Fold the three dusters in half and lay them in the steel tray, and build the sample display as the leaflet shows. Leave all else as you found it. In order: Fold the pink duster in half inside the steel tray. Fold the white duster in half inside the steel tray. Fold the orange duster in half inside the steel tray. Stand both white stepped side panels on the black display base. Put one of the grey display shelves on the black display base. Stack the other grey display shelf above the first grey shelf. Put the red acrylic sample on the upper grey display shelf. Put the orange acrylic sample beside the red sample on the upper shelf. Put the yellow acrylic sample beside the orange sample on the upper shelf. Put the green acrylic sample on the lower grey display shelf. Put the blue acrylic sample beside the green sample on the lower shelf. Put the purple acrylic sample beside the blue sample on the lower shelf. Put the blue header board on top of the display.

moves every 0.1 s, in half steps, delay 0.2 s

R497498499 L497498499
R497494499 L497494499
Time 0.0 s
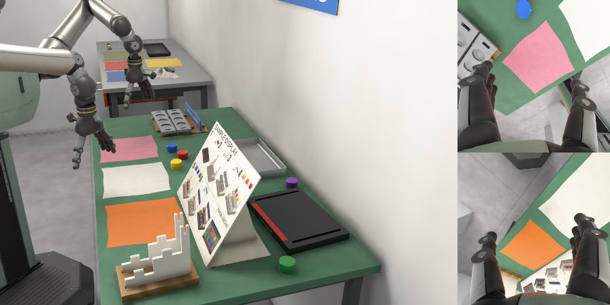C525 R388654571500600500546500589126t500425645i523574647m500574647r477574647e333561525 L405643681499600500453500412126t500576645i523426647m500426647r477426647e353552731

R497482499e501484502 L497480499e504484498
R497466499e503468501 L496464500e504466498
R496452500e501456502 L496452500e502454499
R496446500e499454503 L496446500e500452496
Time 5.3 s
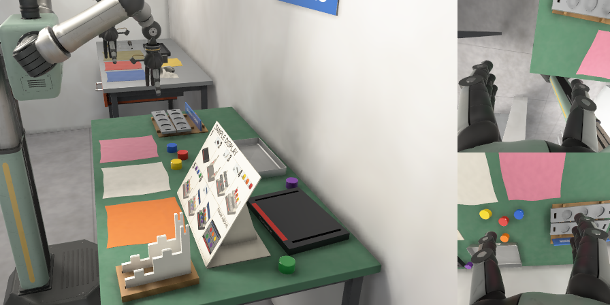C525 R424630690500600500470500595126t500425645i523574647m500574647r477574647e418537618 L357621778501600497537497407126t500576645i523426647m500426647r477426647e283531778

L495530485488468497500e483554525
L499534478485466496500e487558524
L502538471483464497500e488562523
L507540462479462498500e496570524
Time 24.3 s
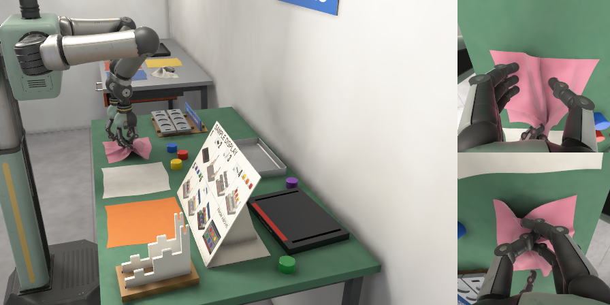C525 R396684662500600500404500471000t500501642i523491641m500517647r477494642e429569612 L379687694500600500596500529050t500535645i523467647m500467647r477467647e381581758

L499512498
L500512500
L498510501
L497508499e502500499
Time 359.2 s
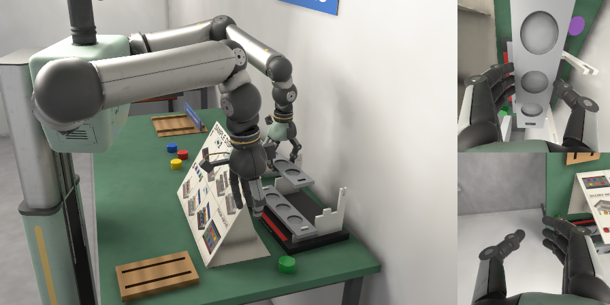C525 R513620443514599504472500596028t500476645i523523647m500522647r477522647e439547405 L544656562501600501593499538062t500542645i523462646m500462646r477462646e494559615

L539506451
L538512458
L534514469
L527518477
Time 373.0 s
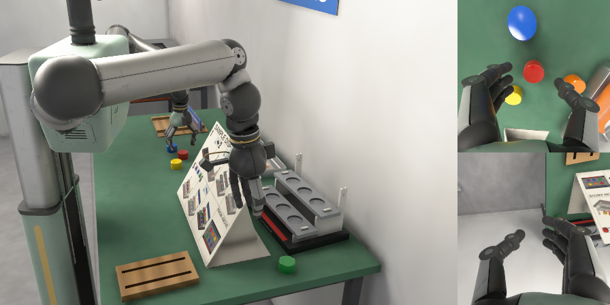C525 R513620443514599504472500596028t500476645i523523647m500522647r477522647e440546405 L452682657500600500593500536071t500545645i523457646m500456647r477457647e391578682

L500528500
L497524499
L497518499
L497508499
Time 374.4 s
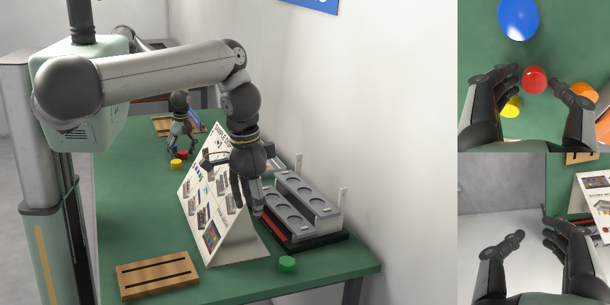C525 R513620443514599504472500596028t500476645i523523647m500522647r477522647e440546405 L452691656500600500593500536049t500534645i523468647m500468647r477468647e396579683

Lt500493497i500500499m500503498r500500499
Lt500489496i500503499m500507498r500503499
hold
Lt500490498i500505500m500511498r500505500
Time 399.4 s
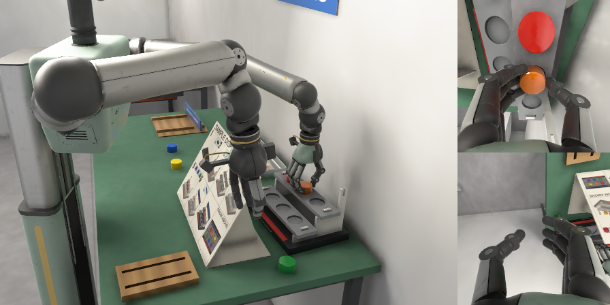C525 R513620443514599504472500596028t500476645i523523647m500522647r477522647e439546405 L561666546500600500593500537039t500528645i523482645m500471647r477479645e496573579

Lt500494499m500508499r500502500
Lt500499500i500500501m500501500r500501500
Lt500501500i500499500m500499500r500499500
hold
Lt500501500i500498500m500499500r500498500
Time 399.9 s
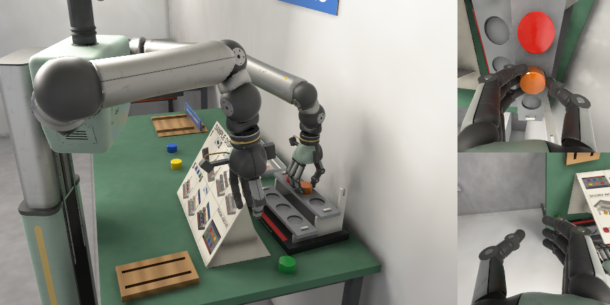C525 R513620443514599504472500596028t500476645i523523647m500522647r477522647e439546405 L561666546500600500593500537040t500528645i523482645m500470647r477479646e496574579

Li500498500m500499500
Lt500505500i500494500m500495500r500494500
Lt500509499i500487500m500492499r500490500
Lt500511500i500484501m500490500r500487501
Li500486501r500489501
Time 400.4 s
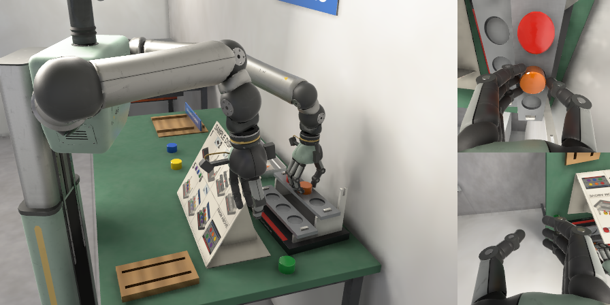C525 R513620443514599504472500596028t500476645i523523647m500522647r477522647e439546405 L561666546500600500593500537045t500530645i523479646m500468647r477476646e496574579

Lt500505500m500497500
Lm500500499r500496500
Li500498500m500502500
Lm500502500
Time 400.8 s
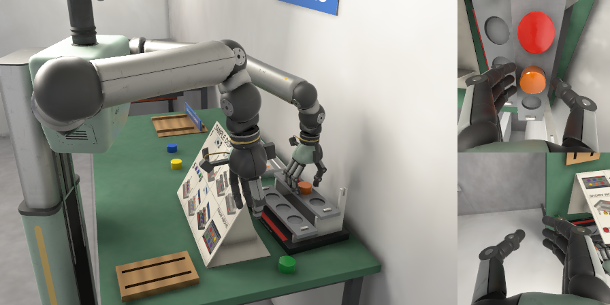C525 R513620443514599504472500596028t500476645i523523647m500522647r477522647e439546405 L561666546500600500593500537063t500540645i523463647m500459647r477463647e496574579

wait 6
L495490502
L495480502
L495470504
L495464504
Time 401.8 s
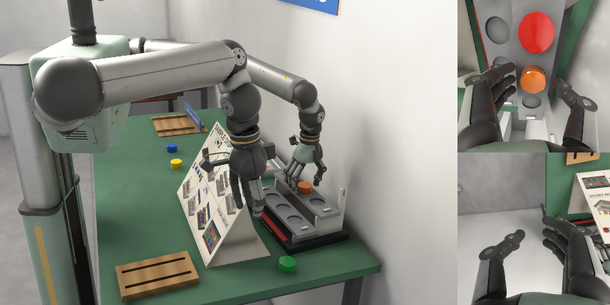C525 R513620443514599504472500596028t500476645i523523647m500522647r477522647e439546405 L561666546500600500593500537062t500541645i523461647m500461647r477461647e496573579

L496468502
L495476502
L495486502
hold
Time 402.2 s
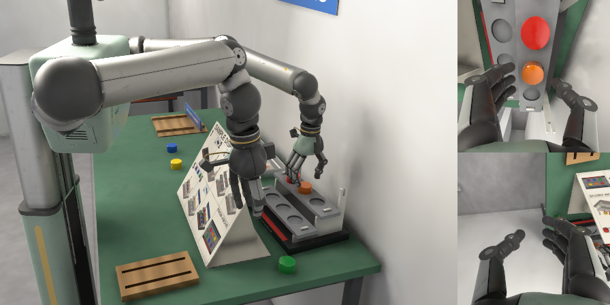C525 R513620443514599504472500596028t500476645i523523647m500522647r477522647e439546405 L561659546500600500593500537062t500541645i523461647m500461647r477461647e495569580

hold
hold
L490496507t500503500i500496500m500497500r500496500
L482490515t500504500i500495500m500496500r500495500
L472480526
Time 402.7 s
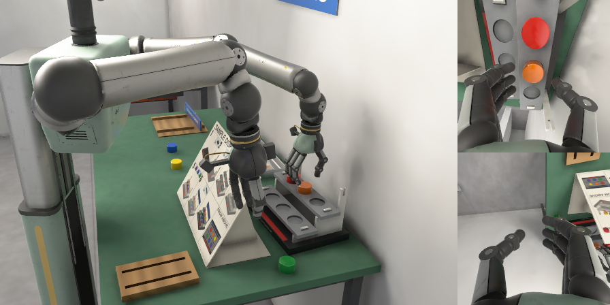C525 R513620443514599504472500596028t500476645i523523647m500522647r477522647e439546405 L561658546500600500593500537062t500541645i523461647m500461647r477461647e495568580

L461474535
L453476550
L447478562
L444484570m500499500e487472596
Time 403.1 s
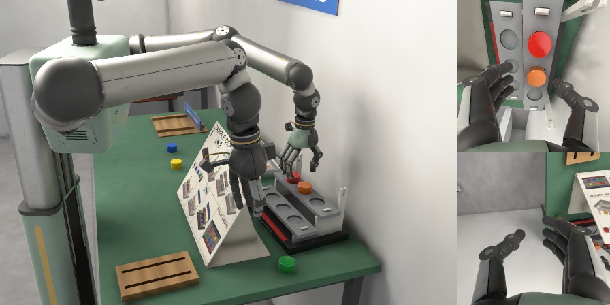C525 R513620443514599504472500596028t500476645i523523647m500522647r477522647e439546405 L556655550500600500593500537069t500544645i523457647m500457647r477457647e496563592

L445490576
L443498583
L443500581
L441502582500500500500
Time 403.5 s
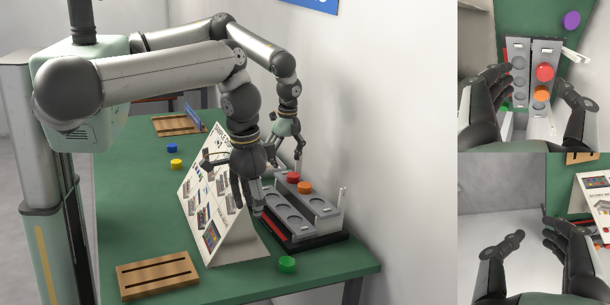C525 R513620443514599504472500596028t500476645i523523647m500522647r477522647e439546405 L546651563500600500593500536070t500545645i523457646m500457647r477456647e493557615

L441506582
L438512581497500499500
L438518577
L437524573497500497500
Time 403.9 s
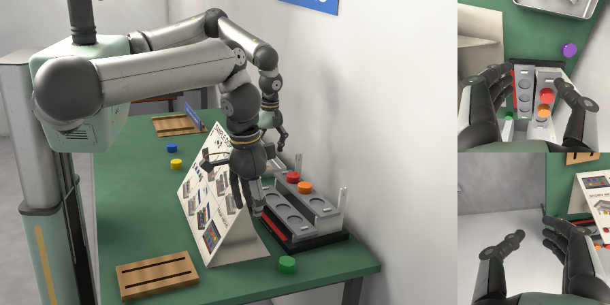C525 R513620443514599504472500596028t500476645i523523647m500522647r477522647e439546405 L532652582501600500593499536070t500545645i523457646m500457647r477456647e486556635

L437526569496500495500e442516579
L435528569496500495500e435518578
L434528572496500495500e431524571
L435528569495500498500
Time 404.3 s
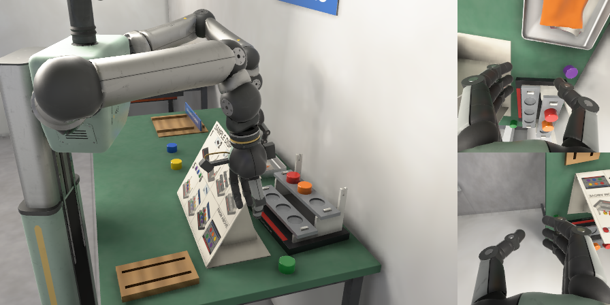C525 R513620443514599504472500596028t500476645i523523647m500522647r477522647e439546405 L519657597503600497593498537070t500545645i523457646m500457647r477456647e474560654

L433530570494500496500
L434528568496500495500
L434526563497500497500
L431526556497500497500
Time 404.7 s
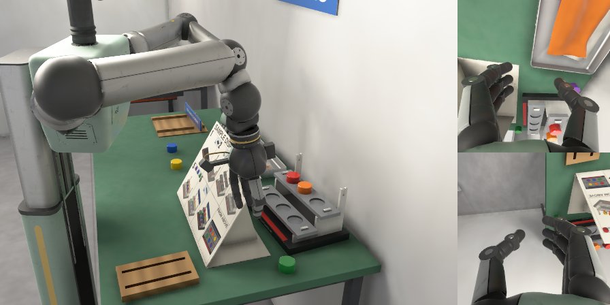C525 R513620443514599504472500596028t500476645i523523647m500522647r477522647e439546405 L506663611506600493593497537070t500545645i523457646m500457647r477456647e455566671

L425524548
L420522537
L420520528
L417520525
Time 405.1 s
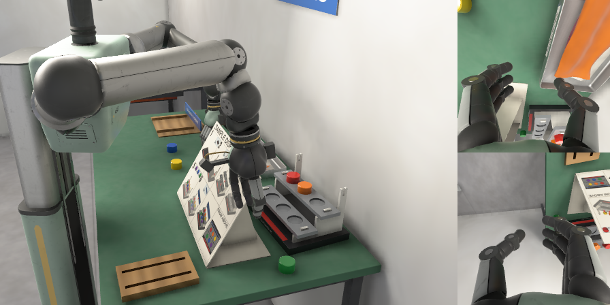C525 R513620443514599504472500596028t500476645i523523647m500522647r477522647e439546405 L490669625509599490593495537070t500545645i523457646m500457647r477456647e434575681

L419518524
L417518525e403520505
L418518522
L419518520
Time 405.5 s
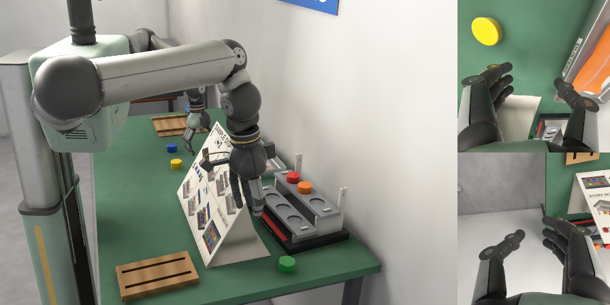C525 R513620443514599504472500596028t500476645i523523647m500522647r477522647e440546405 L472674630509599490593495537070t500545645i523457646m500457647r477456647e413582684

L430516515e418498489
L440516512
L453514508
L469510503
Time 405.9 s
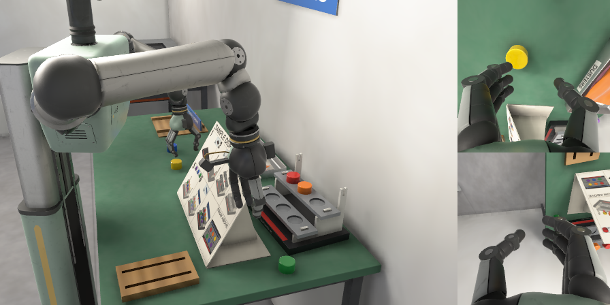C525 R513619443514599504472500596028t500476645i523523647m500522647r477522647e440546405 L456678634509599490593495537070t500545645i523457646m500457647r477456647e393584682

L478506501
hold
L496500500
hold
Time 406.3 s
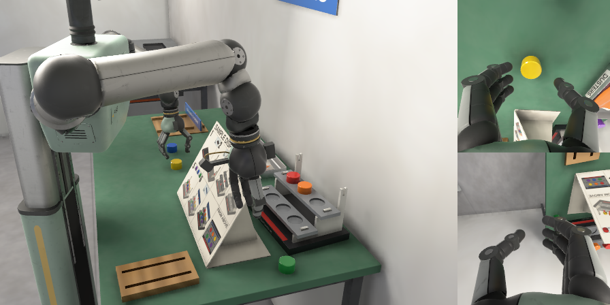C525 R513620443514599504472500596028t500476645i523523647m500522647r477522647e440546405 L448680635509599490593495537070t500545645i523457646m500457647r477456647e384583680

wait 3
L501500497
L503500497
L501498497
hold
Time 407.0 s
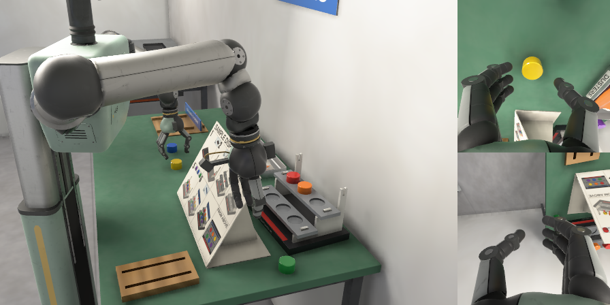C525 R513620443514599504472500596028t500476645i523523647m500522647r477522647e440546405 L448680635509599490593495537070t500545645i523457646m500457647r477456647e384583680

hold
L497510499
L497524499
L498534501
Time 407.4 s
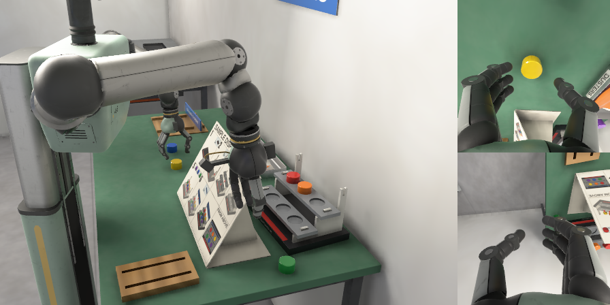C525 R513620443514599504472500596028t500476645i523523647m500522647r477522647e440546405 L449680635509599490593495537070t500545645i523457646m500457647r477456647e385583680

L499538503
L496532502
L496522500e518490505
L497510499
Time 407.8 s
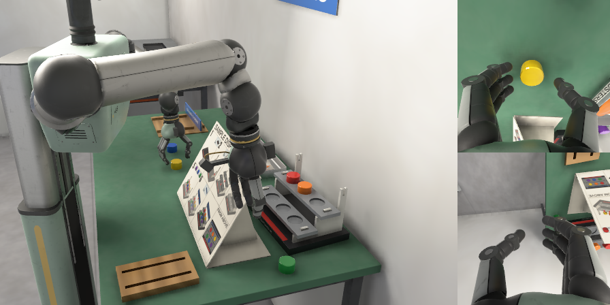C525 R513620443514599504472500596028t500476645i523523647m500522647r477522647e440546405 L449687635509599490593495537070t500545645i523457646m500457647r477456647e388583681

hold
hold
hold
Lt500497500i500504500m500503500r500503500
Lt500493500i500507500m500507500r500507500
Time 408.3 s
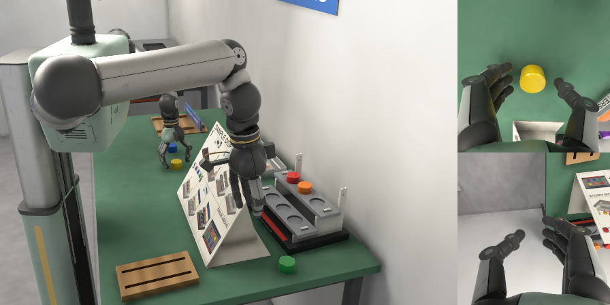C525 R513620443514599504472500596028t500476645i523523647m500522647r477522647e440546405 L448690635509599490593495537070t500545645i523457646m500457647r477456647e390582682

Lt500490500i500510500m500510500r500510500
Lt500488500i500511500m500512500r500512500
Lt500488500i500512500m500512500r500512500
Lt500488500i500512500m500512500r500512500
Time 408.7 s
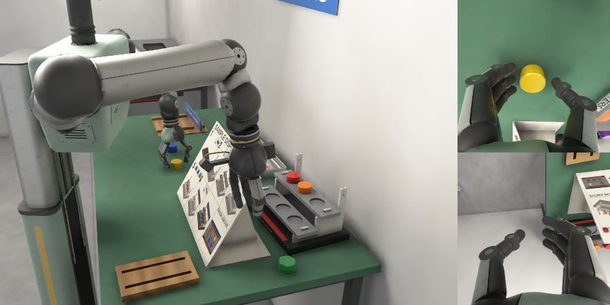C525 R513620443514599504472500596028t500476645i523523647m500522647r477522647e440546405 L448690635509599490593495537057t500538645i523464647m500464647r477464647e390582682

Lt500499500i500499500m500500499r500500499
Lt500495498i500501499m500503499r500501499
Lt500490497i500502499m500506498r500502499
Lt500487496i500506499m500509498r500506499
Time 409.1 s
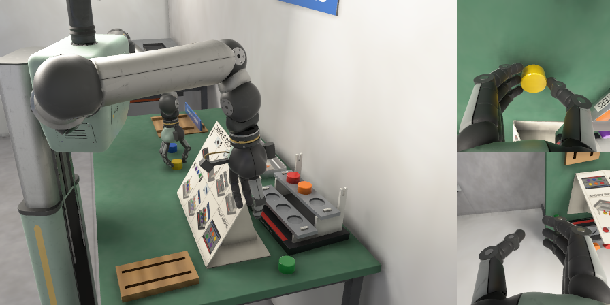C525 R513620443514599504472500596028t500476645i523523647m500522647r477522647e440546405 L449690635509599490593495537043t500531646i523473647m500470647r477473646e390582682

hold
Lt500489497i500505499m500512498r500505499
Lm500514497
hold
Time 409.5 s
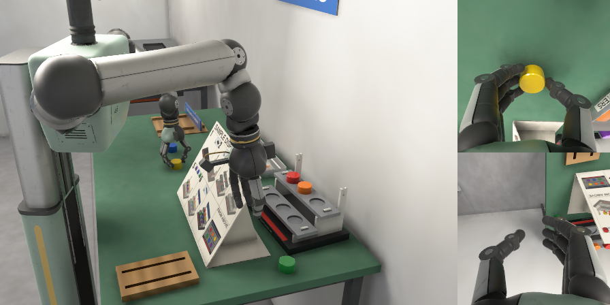C525 R513620443514599504472500596028t500476645i523523647m500522647r477522647e440546405 L448690635509599490593495537040t500527644i523477646m500469647r477477645e390582682

Lr500503499
Lt500489497
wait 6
L498494501
L498484501
L499472498
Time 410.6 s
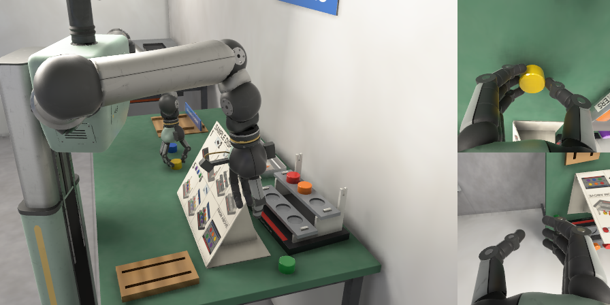C525 R513620443514599504472500596028t500476645i523523647m500522647r477522647e440546405 L448690635509599490593495537039t500527644i523480645m500469647r477478645e390582682

L501464497
L513460499
L528456498
L549460493
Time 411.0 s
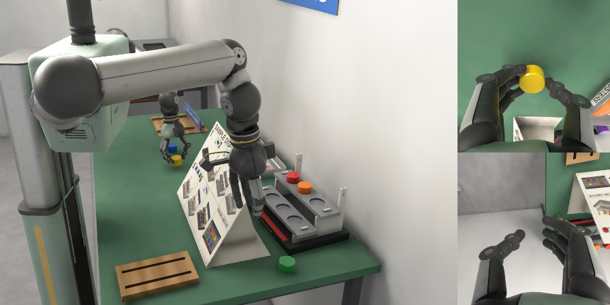C525 R513620443514599504472500596028t500476645i523523647m500522647r477522647e440546405 L449685635509599490593495537039t500527644i523480645m500469647r477478645e388581681

L567468487
L580472483
L588474480
L590476476
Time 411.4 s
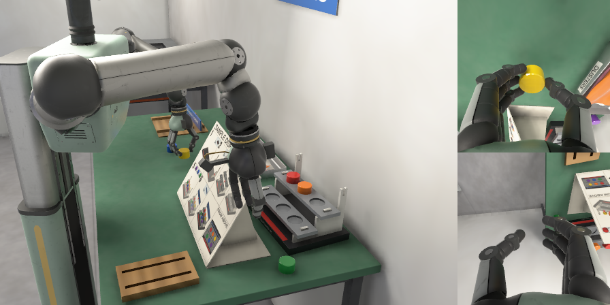C525 R513620443514599504472500596028t500476645i523523647m500522647r477522647e440546405 L459677634509599490593495537039t500527644i523480645m500469647r477478645e398581683

L590476476
L589474474
L590474470t500490498m500515497r500504499
Re503502501 L584472462e598482475
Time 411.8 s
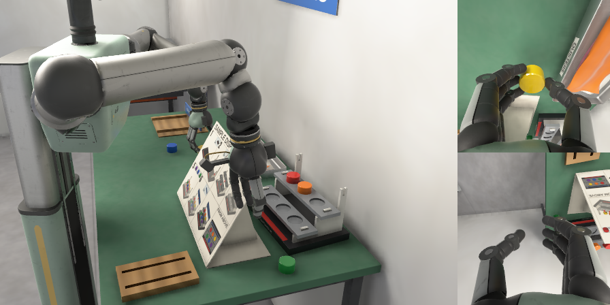C525 R513620443514599504472500596028t500476645i523523647m500522647r477522647e440546405 L476673630509599490593495537039t500527644i523480645m500469647r477478645e421580683

L578472453e593478473
L571470443e593478462
L564470433
L561468432
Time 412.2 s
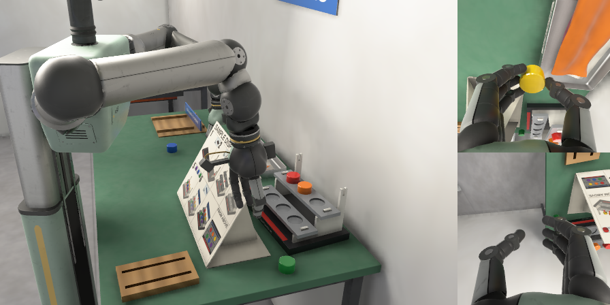C525 R513620443514599504472500596028t500476645i523523647m500522647r477522647e440546405 L495667623509599490593495537039t500527644i523480645m500470647r477478645e441577679

L561468431499500498500
L562468428e580470439
L560470429e574460435
L562468428
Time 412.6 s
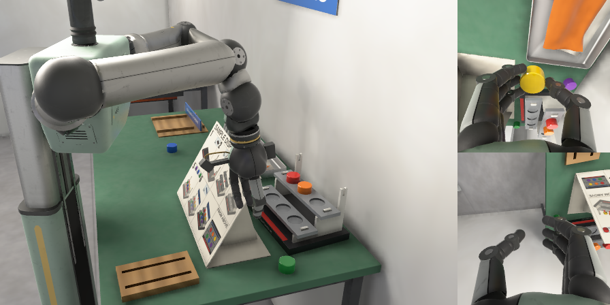C525 R513620443514599504472500596028t500476645i523523647m500522647r477522647e440546405 L512660607509599491593495537039t500527645i523480645m500471647r477478645e460572669

L560470429e562466430
L558474430e559466422
L556478426e556476420
L553486423e552486417
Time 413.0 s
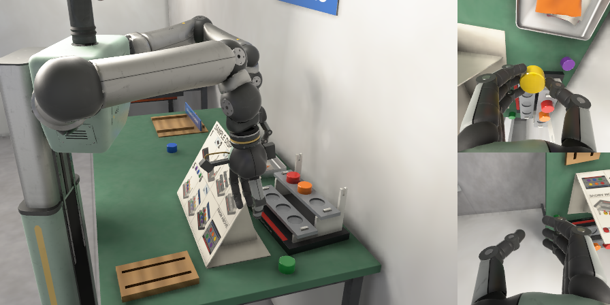C525 R513620443514599504472500596028t500476645i523523647m500522647r477522647e439546405 L525654592509599491593495537039t500527645i523480645m500471647r477478645e475565654

L551490419
L548492418
L548494417499500498500
L548498418
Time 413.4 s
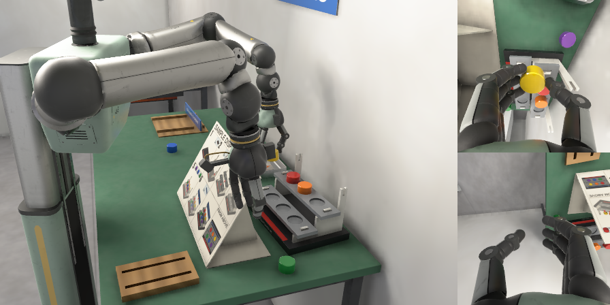C525 R513620443514599504472500596028t500476645i523523647m500522647r477522647e439546405 L538651575509599491593495537039t500527645i523480645m500471647r477478645e486560637

L546500422
L545502425
L544504427
L544506427
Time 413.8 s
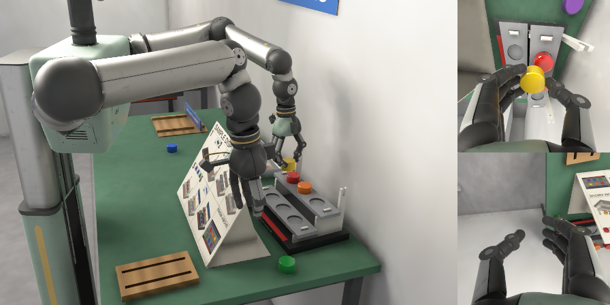C525 R513620443514599504472500596028t500476645i523523647m500522647r477522647e439546405 L549651557509599491593495537039t500527645i523480645m500471647r477478645e494562616

L541506431
L539510436
L534514445
L527522459
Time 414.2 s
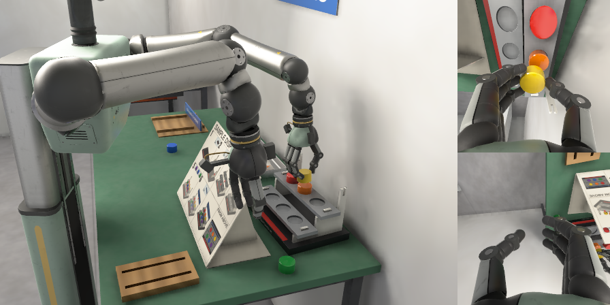C525 R513620443514599504472500596028t500476645i523523647m500522647r477522647e439546405 L558652542509599491593495537039t500527645i523480645m500471647r477478645e497565594

L521526473
L513526485
L508524494
L503520501
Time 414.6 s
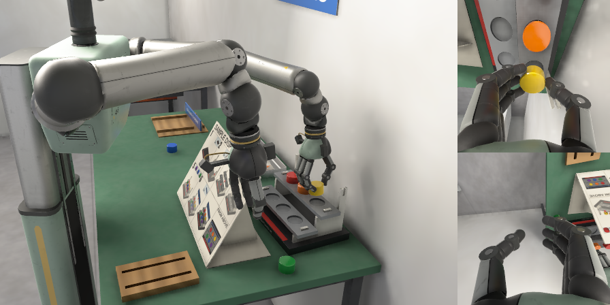C525 R513620442514599504472500596028t500476645i523523647m500522647r477522647e439546405 L566658530509599491593495537039t500527645i523480645m500471647r477478645e494573572

L497512503
hold
L495498504
hold
